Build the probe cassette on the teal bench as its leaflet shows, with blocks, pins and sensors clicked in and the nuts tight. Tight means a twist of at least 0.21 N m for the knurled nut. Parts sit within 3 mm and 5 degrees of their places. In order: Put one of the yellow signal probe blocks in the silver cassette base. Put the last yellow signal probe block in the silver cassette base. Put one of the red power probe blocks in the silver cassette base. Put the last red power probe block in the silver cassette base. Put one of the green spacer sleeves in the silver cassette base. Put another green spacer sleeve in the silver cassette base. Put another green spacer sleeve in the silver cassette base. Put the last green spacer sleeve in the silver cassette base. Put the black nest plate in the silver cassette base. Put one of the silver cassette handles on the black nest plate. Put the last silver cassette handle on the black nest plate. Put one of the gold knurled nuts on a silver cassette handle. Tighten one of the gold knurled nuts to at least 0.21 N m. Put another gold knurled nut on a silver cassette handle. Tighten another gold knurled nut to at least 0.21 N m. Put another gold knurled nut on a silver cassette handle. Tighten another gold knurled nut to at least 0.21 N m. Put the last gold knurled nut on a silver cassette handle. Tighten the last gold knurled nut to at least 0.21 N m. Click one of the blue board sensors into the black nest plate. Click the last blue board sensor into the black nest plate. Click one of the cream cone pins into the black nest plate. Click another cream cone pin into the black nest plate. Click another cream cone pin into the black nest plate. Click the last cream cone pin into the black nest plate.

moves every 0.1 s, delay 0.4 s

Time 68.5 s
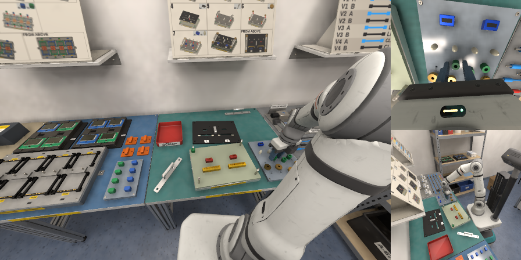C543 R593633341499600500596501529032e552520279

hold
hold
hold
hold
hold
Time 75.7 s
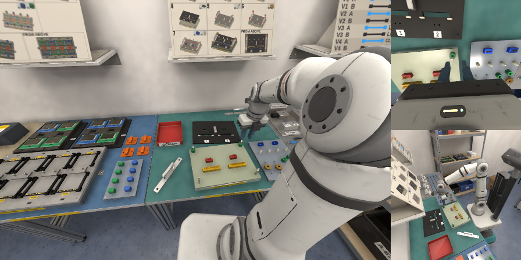C543 R560615356499600500599501516027e542518275

R550515479500515499500
R545514481500514499500
R540512483500511499500
R532511486500507499500
R525510490500504499500
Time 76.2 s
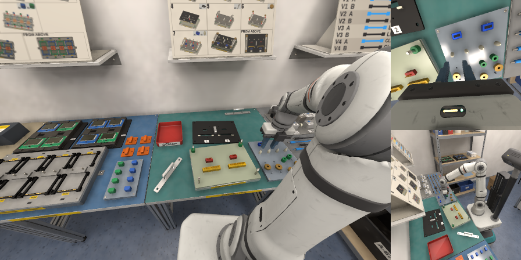C543 R584621346499600500600501493032e546518274

R515508493
R508506497
R503503499
hold
hold
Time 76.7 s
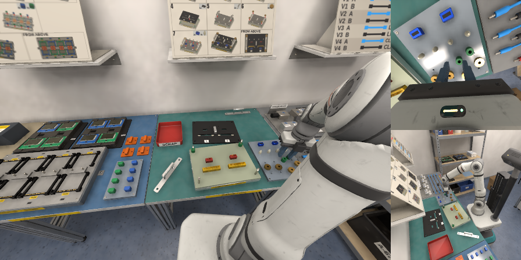C543 R602627339499600500598501478032e552519277

R500500500
R500501500
R500506500
R500511500
R500512500
R500510500
hold
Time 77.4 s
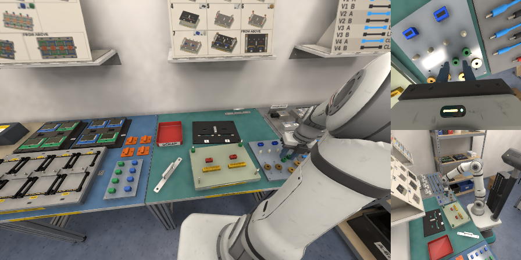C543 R603628338500600500598500478032e554520278

hold
hold
R500500500499500500468
hold
hold
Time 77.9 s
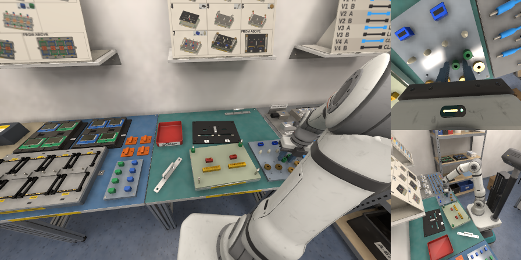C543 R603633338500600500598500478032e555520281

hold
hold
hold
hold
hold
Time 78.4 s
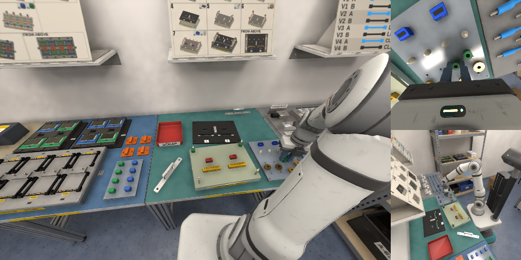C543 R603633338500600499598500478018e556520281

R500496500
R499491500
R496484499
R491480497
R478478493500499500500
R465479490500497500500
R455482487500496500500
R451488486499494501500
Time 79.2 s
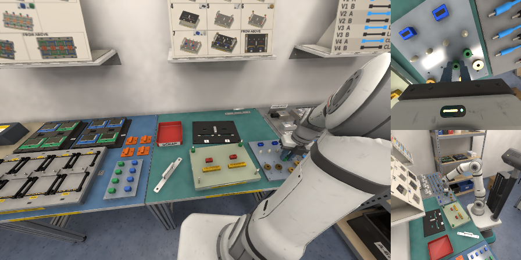C543 R602629338500600499598500478018e554520279

R448492485499493501500
R447494485500493501500
R447495485500494501500
R448495485500494501500
R447496485500493501500
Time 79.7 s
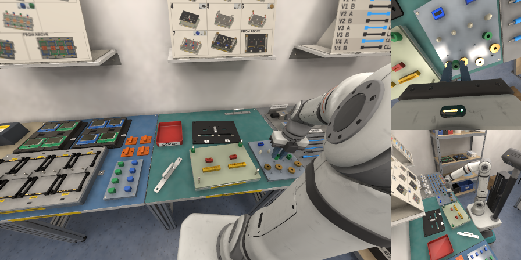C543 R587620334501600499598499482018e541517264

R447496485500493501500
R447496485500493501500
R447496485500493501500
R446495485500493501500
R446495485499493502500
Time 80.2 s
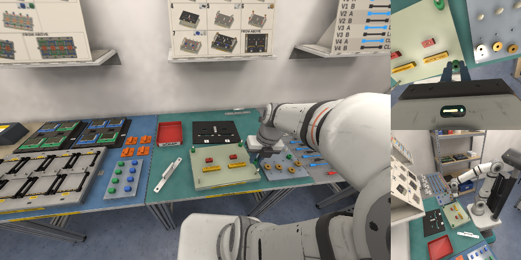C543 R560617325501600499600499494018e535519244

R447496485499493502500
R449496485499494501500
R454497487500495501500
R459498489
R467500491499498502500
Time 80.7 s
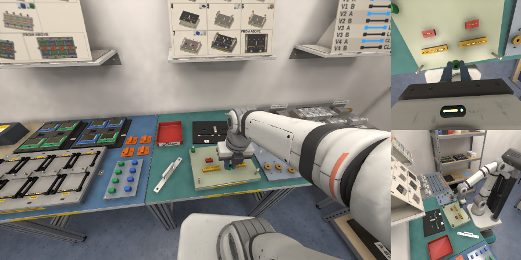C543 R530615316501600499600499508018e544521232

R474502493
R484505496
R492506498500500500500
R497504499
hold
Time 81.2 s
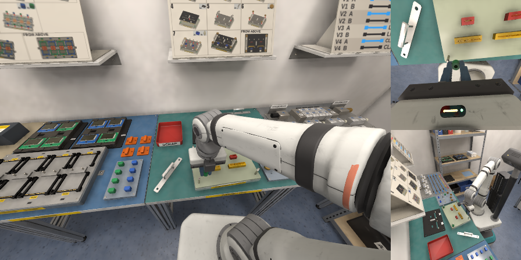C543 R508614309501600499599499516018e554521238

hold
hold
R500501501
R500503501
R500504501
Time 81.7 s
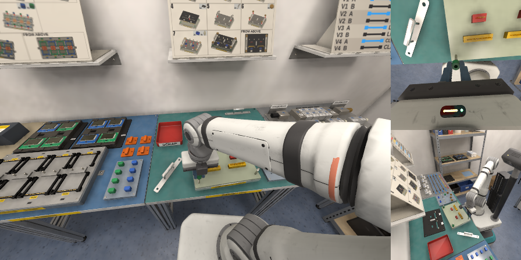C543 R503616308501600499599500517018e554520241

R500504500
R500505500
R500505500
R500505500
R500506500
R500506500
